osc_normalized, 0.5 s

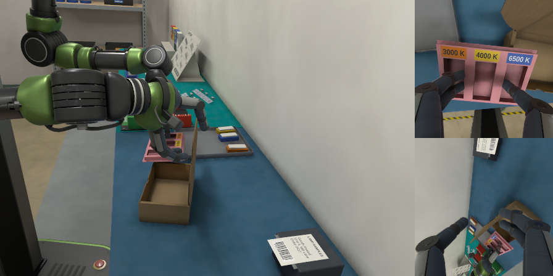R 500 -141 257, 51 43 -74, -57 -48 -67, 54, tips 0 -36 145, 12 35 146, -12 35 146. L 391 127 100, 9 2 -100, 10 -100 -1, 62, tips 0 40 145, 12 -39 146, -12 -39 147. Base. Camera 551 -701 543, -3 89 -45, 100 7 7

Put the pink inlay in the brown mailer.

[0.000, 0.000, 0.000, 0.000, 0.000, 0.000, 0.14, 0.000, 0.000, 0.000, 0.000, 0.000, 0.000, 0.000, 0.000, 0.000, 0.143, -0.632, -0.018, 0.023, -0.110, -0.063, 0.25, 0.000, 0.008, 0.004, 0.000, -0.011, 0.006, 0.000, 0.000, 0.000, 0.000, 0.000, 0.000]
